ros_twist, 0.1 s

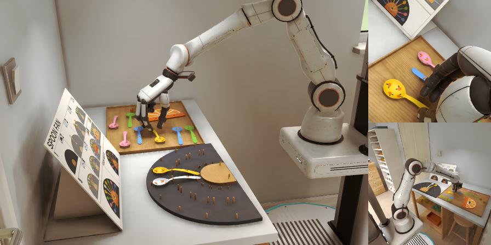R 701 -94 46, 1 0 -100, 95 30 1, 19, tips 21 47 176, 33 87 178, 9 87 178, -14 57 94, -30 55 84. Base. Camera 732 1252 627, -10 -91 -39, -99 12 -2

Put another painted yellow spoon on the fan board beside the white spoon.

twist: {linear: {x: 0.015, y: -0.002, z: -0.020}, angular: {x: 0.00, y: 0.00, z: 0.00}}
gripper: {position: 0.019}
thumb: {thumb_x: 0.000, thumb_y: 0.000, thumb_z: 0.000}
index: {index_x: 0.000, index_y: 0.000, index_z: 0.000}
middle: {middle_x: 0.000, middle_y: 0.000, middle_z: 0.000}
ring: {ring_x: 0.000, ring_y: 0.000, ring_z: 0.000}
little: {little_x: 0.000, little_y: 0.000, little_z: 0.000}
cmd_vel: {linear: {x: 0.000, y: 0.000}, angular: {z: 0.00}}
